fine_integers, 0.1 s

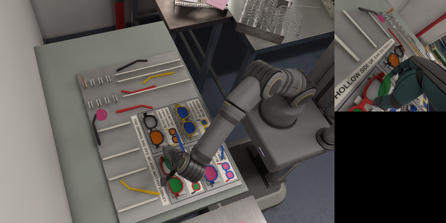R 516 49 57, -2 0 -100, 0 -100 0, 32, tips 13 8 105, 13 69 105, 5 37 61. Base. Camera 755 419 1088, -25 -46 -85, -93 35 9
51619,4866,5741,-31402,-77,350,3212,1297,808,10475,1257,6911,10550,496,3651,6084,0,0,0

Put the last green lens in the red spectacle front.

51625,4920,5206,-31333,-9,678,3103,1299,828,10474,1260,6816,10546,495,3650,6073,12,-7,0
